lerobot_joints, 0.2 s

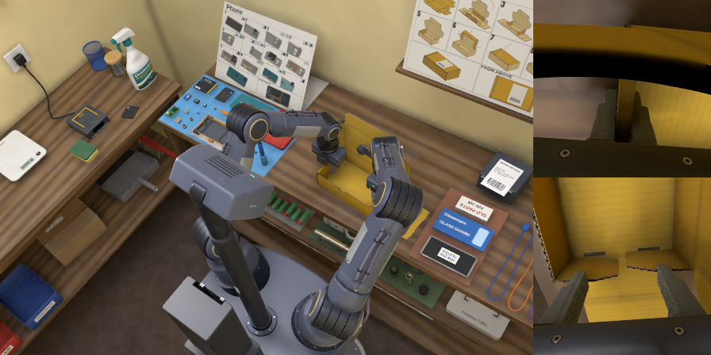R joints -14 42 7 89 -28 59 -48, 502 -82 73, 1 0 -100, 99 -11 1, 68. L joints -17 47 -11 87 -15 50 14, 524 129 19, 1 0 -100, -10 -99 0, 10. Torso joints 448. Base. Camera -317 -519 1511, 38 44 -81, 60 -79 -15
{"right_j1.pos": -13.6, "right_j2.pos": 41.9, "right_j3.pos": 7.0, "right_j4.pos": 88.6, "right_j5.pos": -28.0, "right_j6.pos": 59.3, "right_j7.pos": -48.3, "right_grip.pos": 61, "left_j1.pos": -17.3, "left_j2.pos": 46.9, "left_j3.pos": -10.8, "left_j4.pos": 87.5, "left_j5.pos": -15.4, "left_j6.pos": 50.2, "left_j7.pos": 13.9, "left_grip.pos": 9, "t1.pos": 447.5, "forward.pos": 0.0, "left.pos": 0.0, "turn_left.pos": 0.0}

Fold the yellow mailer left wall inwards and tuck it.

{"right_j1.pos": -13.8, "right_j2.pos": 42.4, "right_j3.pos": 6.8, "right_j4.pos": 88.6, "right_j5.pos": -28.1, "right_j6.pos": 59.3, "right_j7.pos": -48.0, "right_grip.pos": 62, "left_j1.pos": -17.0, "left_j2.pos": 47.3, "left_j3.pos": -11.0, "left_j4.pos": 87.7, "left_j5.pos": -15.4, "left_j6.pos": 49.5, "left_j7.pos": 14.2, "left_grip.pos": 0, "t1.pos": 446.5, "forward.pos": 0.0, "left.pos": 0.0, "turn_left.pos": 0.0}
